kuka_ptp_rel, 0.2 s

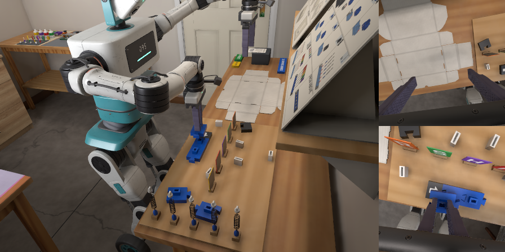R joints 91 16 -97 111 -92 82 -92, 350 -9 89, 1 1 -100, 11 -99 -1, 23. L joints 123 58 -106 89 -73 102 -149, 466 362 284, 0 0 -100, 0 -100 0, 128. Torso joints 355. Base. Camera 692 -838 700, -35 75 -56, 93 37 -8

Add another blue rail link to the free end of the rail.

R: PTP_REL {A1 0.05, A2 8.99, A3 -1.05, A4 4.89, A5 -0.93, A6 -0.63, A7 -3.24}
R: GRIP(0.2)
L: PTP_REL {A1 -0.32, A2 0.25, A3 -0.14, A4 0.49, A5 -0.21, A6 -0.49, A7 0.16}
SET_torso({t1 4.3})
